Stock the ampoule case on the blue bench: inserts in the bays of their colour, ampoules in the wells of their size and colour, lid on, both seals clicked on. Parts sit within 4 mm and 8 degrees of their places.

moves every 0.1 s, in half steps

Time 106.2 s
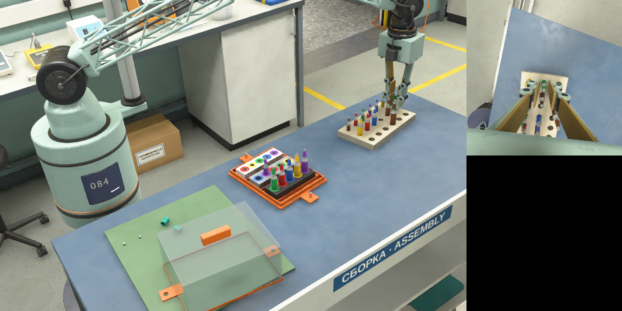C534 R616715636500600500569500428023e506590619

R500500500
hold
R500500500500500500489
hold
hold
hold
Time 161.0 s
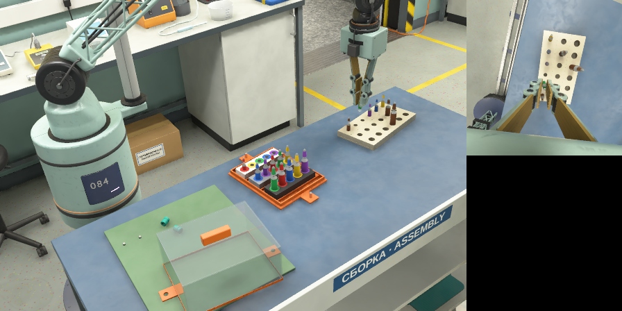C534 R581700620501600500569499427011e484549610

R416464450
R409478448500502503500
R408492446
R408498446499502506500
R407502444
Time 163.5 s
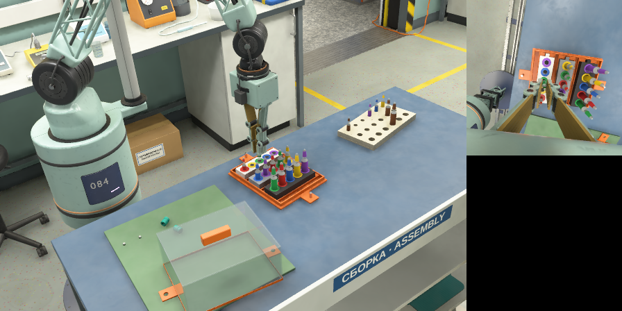C534 R497708570500600499563499423011e448516579

hold
hold
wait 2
R498504501
R497508502
R498512501
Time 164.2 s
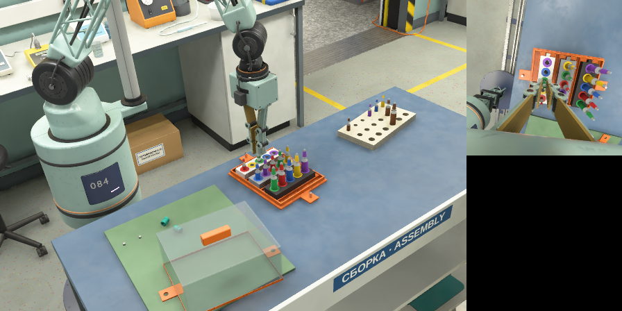C534 R497709570500600499563499423011e449516579

R500512500
R500512500
R500510500
R500510500
R500510500
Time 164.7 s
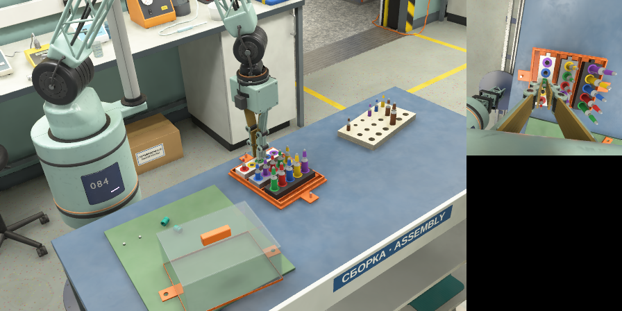C534 R497712570500600499563499423011e452518579

R500512500
R500512500
R500512500
R500508500
hold
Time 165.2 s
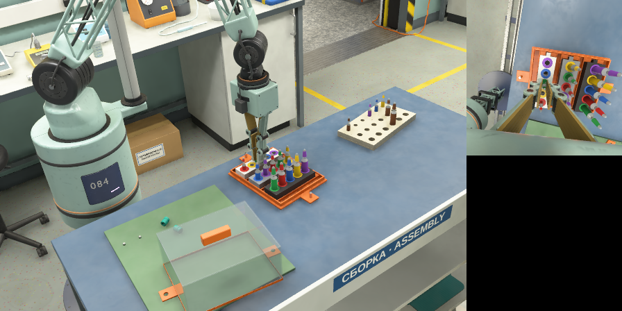C534 R497715570500600499563499423011e454520578

hold
hold
R500500500500500500508
hold
hold
hold
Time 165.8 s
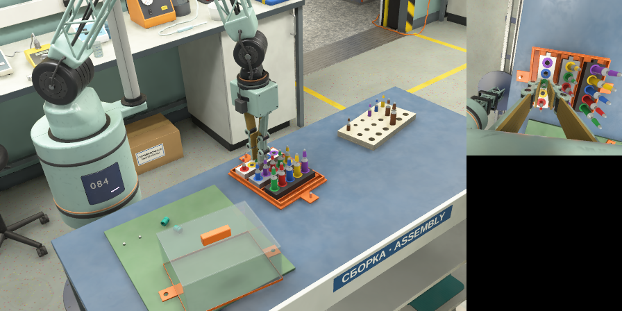C534 R497715570500600499563499423019e454520578

hold
hold
R500490500
R500472500
R505452504
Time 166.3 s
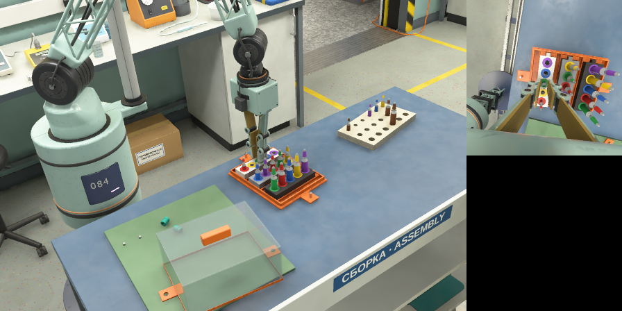C534 R497712570500600499563499423019e452519579

R516442511
R538446524
R565456541
R585468554501498502500
R591478560
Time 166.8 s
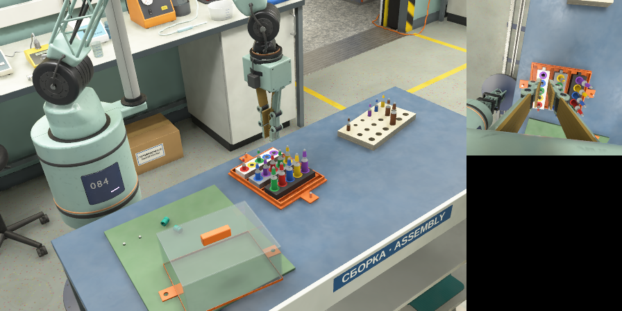C534 R507700576500600499564499423019e447514586

R597484560502498499500
R597488560502498499500
R595490562
R595492562502498496500
R595492562502496496500
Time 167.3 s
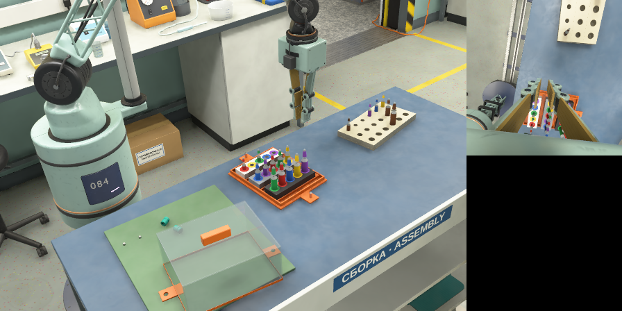C534 R534695594498600499565500424019e458522596

R597492560
R597494560
R594492560502498496500
R595492562
R597492560502498496500
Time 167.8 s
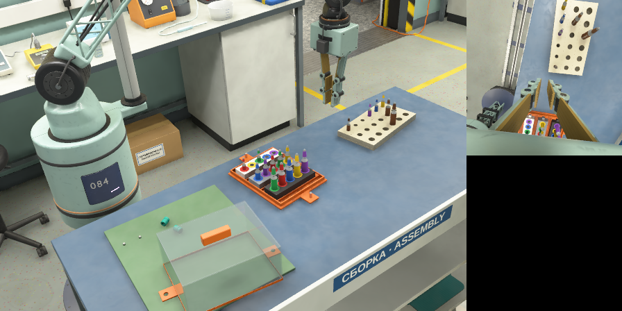C534 R557693609498600499567500425019e470533605

R597494560502498496500
R594492560502498496500
R594494560
R597496560504496495500
R596502559
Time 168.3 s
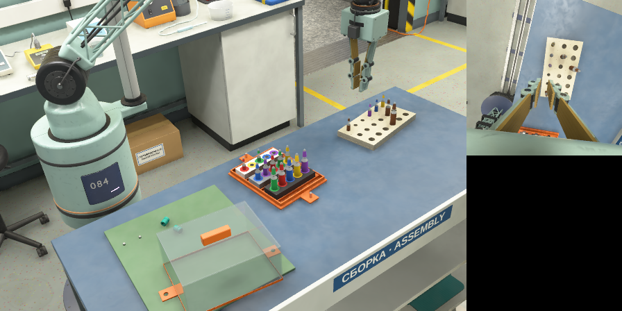C534 R582690625498600499568501426019e484549614

R589508556
R572518547501498494500
R545528527
R521528512
R508520504
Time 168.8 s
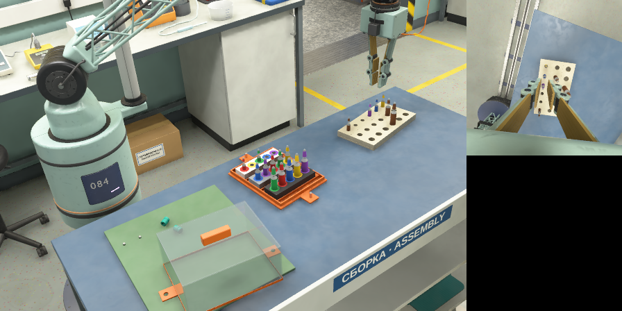C534 R600694637499600499569500428019e494565619

R503512500
hold
R500502500
hold
hold
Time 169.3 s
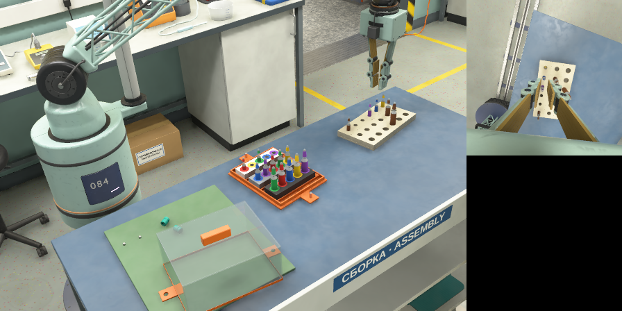C534 R601696637500600500569500428019e493565619

hold
R500518500
R500538500
R500566500
R501578502
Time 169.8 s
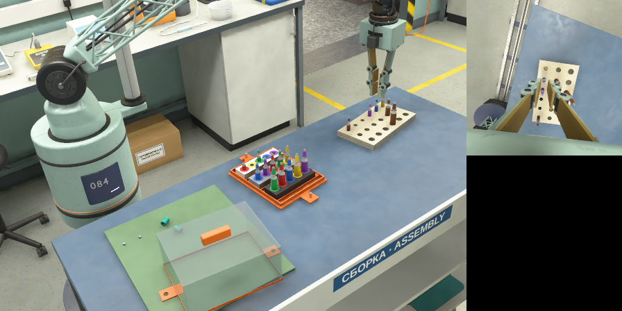C534 R601706637500600500569500428019e495568620

R501572502500502500500
R500554500
R499530498
R499516498
R500506500
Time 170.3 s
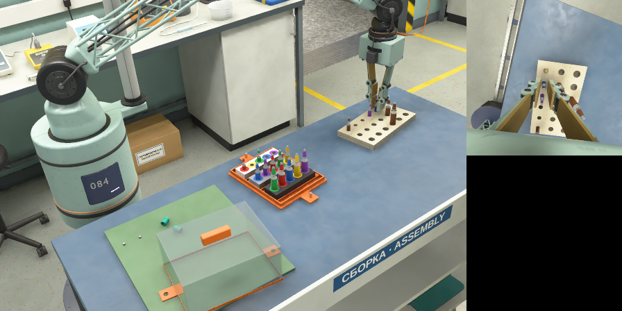C534 R601716637500600500569500427019e499575620

hold
hold
R500500500500500500490
hold
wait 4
R500498500500500500497
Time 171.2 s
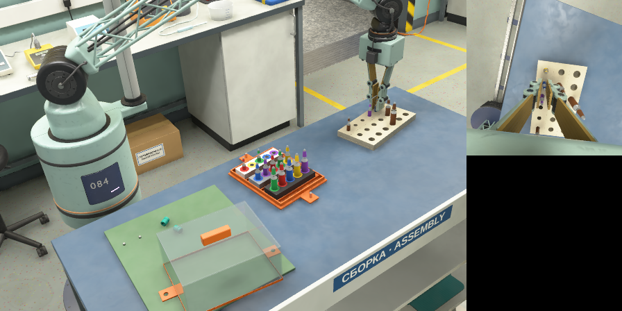C534 R601717637500600500569500427011e499575620

hold
hold
hold
R498482501
R497460500
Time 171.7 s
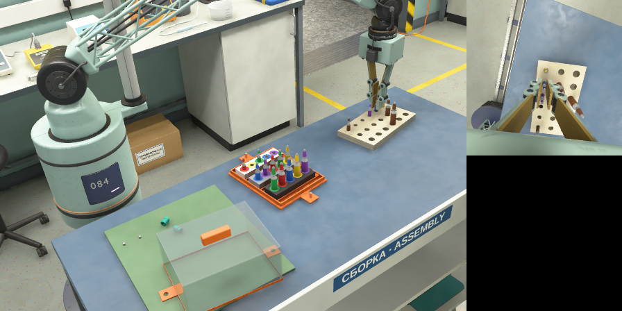C534 R601714637500600500569500427011e498574620

R491430494
R481414487
R457414472
R435428459
R419450448500502503500
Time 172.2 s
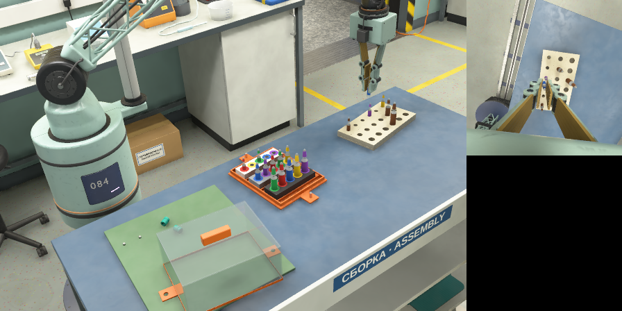C534 R592695632501600500569499427011e488556616

R411468444
R407486442500502503500
R406494440
R406496440499504506500
R406500440499504506500
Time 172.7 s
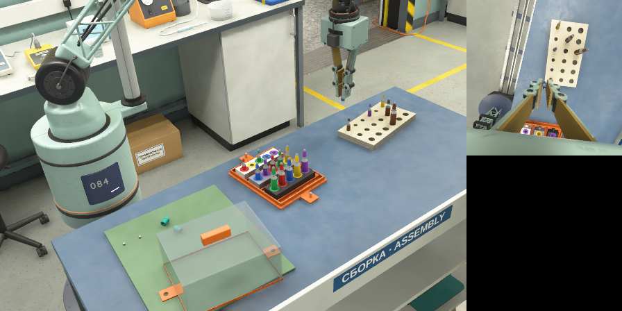C534 R568691616502600501567499426011e472535607

R406500440
R405500438498502504500
R406500440
R406500440499502506500
R404500441499502506500
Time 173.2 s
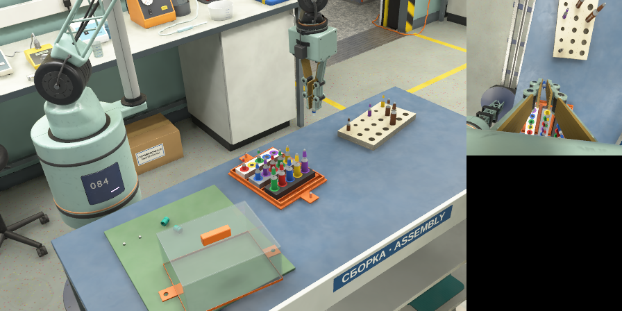C534 R540690598502600501565499424011e458522598

R406502440498504504500
R406502440
R406506440
R406514440499502506500
R410524442
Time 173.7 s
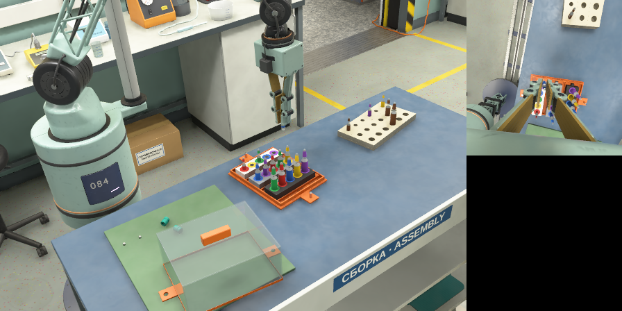C534 R514692582502600501564500423011e445513589

R420542449498502504500
R434558457498502504500
R459560475
R484554489
R497536500
